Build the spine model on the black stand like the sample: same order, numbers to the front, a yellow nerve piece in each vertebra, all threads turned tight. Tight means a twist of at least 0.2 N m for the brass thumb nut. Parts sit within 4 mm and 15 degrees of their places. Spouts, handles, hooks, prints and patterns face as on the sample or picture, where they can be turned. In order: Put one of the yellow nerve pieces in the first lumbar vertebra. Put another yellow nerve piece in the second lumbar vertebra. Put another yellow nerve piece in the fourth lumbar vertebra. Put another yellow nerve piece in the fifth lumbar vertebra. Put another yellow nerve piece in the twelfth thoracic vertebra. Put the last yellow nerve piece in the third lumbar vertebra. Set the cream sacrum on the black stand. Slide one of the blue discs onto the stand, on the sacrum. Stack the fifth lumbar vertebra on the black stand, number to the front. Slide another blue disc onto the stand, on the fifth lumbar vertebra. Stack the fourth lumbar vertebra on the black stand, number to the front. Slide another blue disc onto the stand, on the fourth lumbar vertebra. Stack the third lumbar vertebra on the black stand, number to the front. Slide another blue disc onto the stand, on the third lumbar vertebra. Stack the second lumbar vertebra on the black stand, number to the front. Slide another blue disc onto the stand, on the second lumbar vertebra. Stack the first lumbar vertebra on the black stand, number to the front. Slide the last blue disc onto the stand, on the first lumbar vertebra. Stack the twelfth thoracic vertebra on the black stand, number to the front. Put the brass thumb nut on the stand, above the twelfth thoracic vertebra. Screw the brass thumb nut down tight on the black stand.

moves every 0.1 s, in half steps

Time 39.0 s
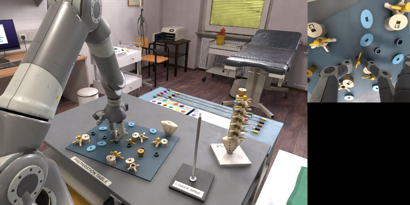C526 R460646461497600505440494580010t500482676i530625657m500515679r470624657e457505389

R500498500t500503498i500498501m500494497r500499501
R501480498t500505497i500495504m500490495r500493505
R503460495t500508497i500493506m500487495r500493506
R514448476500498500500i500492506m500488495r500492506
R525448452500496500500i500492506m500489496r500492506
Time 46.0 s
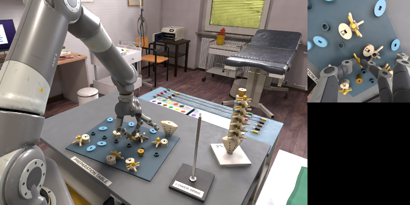C526 R478639458506600503591494541007t500482675i530609669m500513677r470616664e444503390

R519484516500552500500r500492505
R520486519500570500500i500502498r500492505
R523490520500580500500t500507497m500488495r500492505
R525494521500582500500r500492505
R526498519500576500500r500492505
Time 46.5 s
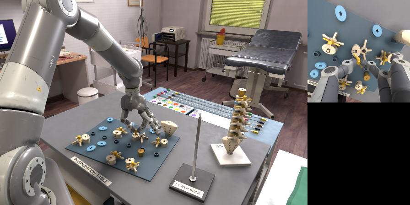C526 R484636463506600499597494477007t500483676i530602674m500514678r470604672e439508396

R524502519500562500500r500491504
R521504517500546500500
R516510512500528500500
R512514508501512498500
R507510504
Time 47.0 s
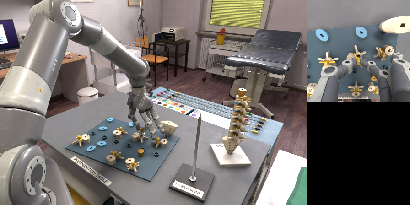C526 R489638467505600496581494442007t500483676i530602674m500514678r470595676e439514402

hold
hold
hold
R500506500
R500514500
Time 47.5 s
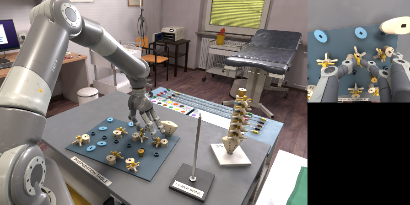C526 R489639467505600497581494442007t500483676i530602674m500514678r470595676e439515402

R500516500500498500500
R500514500t500505498i500505497m500491496
R501510498t500502499i500502499m500497499
Rt500499500i500501500m500501500
Rt500498500i500499501m500502500
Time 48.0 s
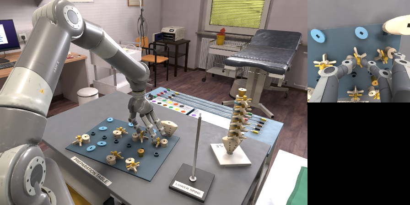C526 R489642467505600497582494443010t500482676i530603673m500515678r470595676e439516403

R500500500t500497500m500503500
Rt500496500m500504500
Rt500495500i500509494m500505500r500513493
Rt500497500i500512492r500520489
Ri500518487
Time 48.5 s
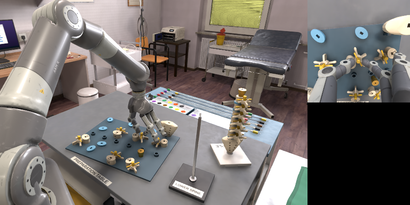C526 R489642467505600497582494443020t500477676i530608671m500520678r470609668e439516403

Ri500512491r500514491
R500496500t500496500i500509493m500504500r500512491
R500480500t500488500i500506495m500512500
R501464498t500484500m500515500r500506495
R504460500499494502500t500487500i500512490
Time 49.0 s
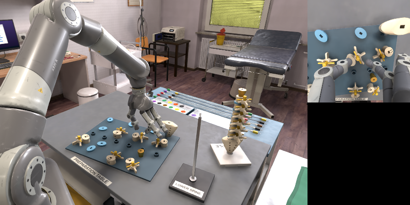C526 R490637467505600497582494443043t500466676i530614666m500532678r470623658e439514402

R510466503496484505500i500510491m500507500
R523466507491466505500i500510491r500501499
R533464510488448507500i500504496
R539466510483434507500
R545472513479426506500
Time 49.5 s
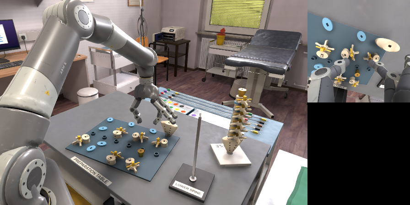C526 R498627469504599487599494486052t500461676i530625657m500536678r470625657e447516402

R544478515479422501500
R542484514479420498500
R543486512479420497500
R547490514481422493500
R549496513481424489500
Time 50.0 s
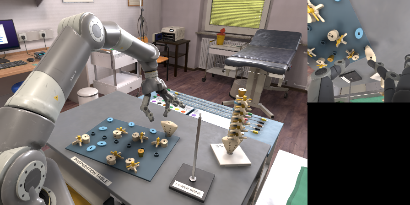C526 R511623473521595477581496558052t500461676i530625657m500537678r470625657e453524406

R549500513484428488500
R543506512488440488500
R538510509494456490500
R526516506496474494500
R514518503499490497500
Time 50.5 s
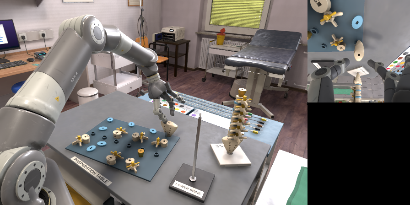C526 R521626476538591482549497587052t500461676i530625657m500537678r470625657e453525407

R505512503
hold
R500500500
hold
R500502500
R498510499
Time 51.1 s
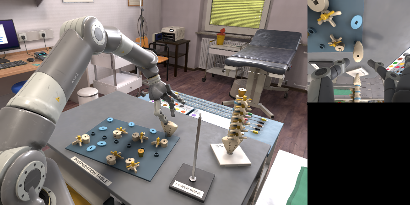C526 R521627476538591482549497587052t500461676i530625657m500537678r470625657e454526407

R498522499
R500530500
R501532498
R501526498
R500518500t500504500m500495500
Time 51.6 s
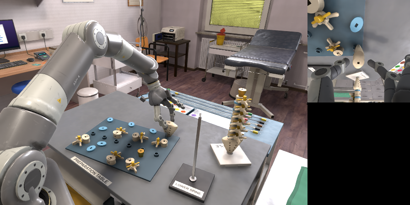C526 R521634476538591482549497587052t500461676i530625657m500537678r470625657e454529409

R500512500t500512500m500488500
Rt500512500m500488500
Rt500504500m500498500
R500500500t500505499i500498502m500493498r500498502
Rt500509497i500494505m500485495r500493506
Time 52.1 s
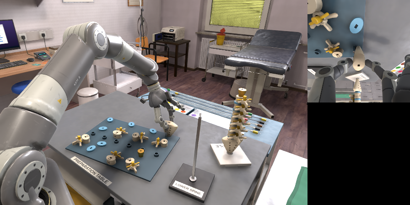C526 R521636476538591482549497587034t500470676i530625657m500527678r470625657e454530409

Rt500515495i500493506m500477492
Rt500515495i500492506r500492506
Ri500492506r500492506
R500496500i500492506m500480493r500492506
R501478498i500492505r500492505
